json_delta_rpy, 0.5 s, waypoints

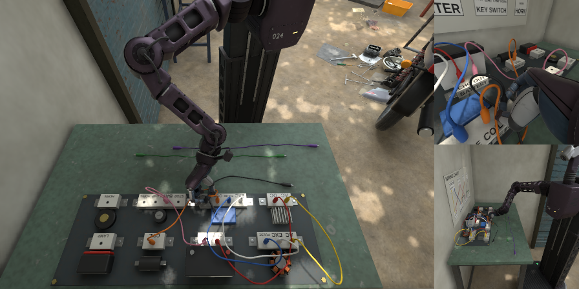R 480 -392 35, 61 11 -79, 21 -98 2, 2, tips 17 27 91, 16 45 93, 6 38 53, -8 37 47, -19 35 43. Base. Camera 687 -422 636, -54 18 -83, 32 95 0

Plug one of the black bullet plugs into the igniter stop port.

{"arm": {"position": {"x": 0.4, "y": -0.1, "z": 2.2}, "grip": 0.00, "thumb": {"thumb_x": 1.7, "thumb_y": 24.1, "thumb_z": -16.7}, "index": {"index_x": 5.8, "index_y": -21.9, "index_z": -18.5}, "middle": {"middle_x": 0.0, "middle_y": 0.0, "middle_z": 0.1}, "ring": {"ring_x": -0.2, "ring_y": -0.2, "ring_z": -0.8}, "little": {"little_x": 1.1, "little_y": -0.8, "little_z": -0.1}}}
